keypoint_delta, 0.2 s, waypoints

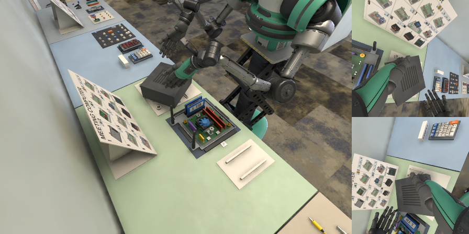R -42 480 799, -12 29 -95, -61 73 31, 29, tips 56 104 74, 27 143 97, 5 153 102, -18 144 97, -40 123 85. L -28 481 674, -34 29 90, 54 -72 44, 29, tips 55 -104 74, 26 -143 97, 4 -154 102, -18 -144 98, -40 -123 85. Base. Camera 703, -4 79 61, 100 5 0

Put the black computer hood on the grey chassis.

R470500506538504504539497492t500500500i500499500r500499500l500500500 L525500518461504486473497483t500500500i500500500m500500500r500500500l500500500
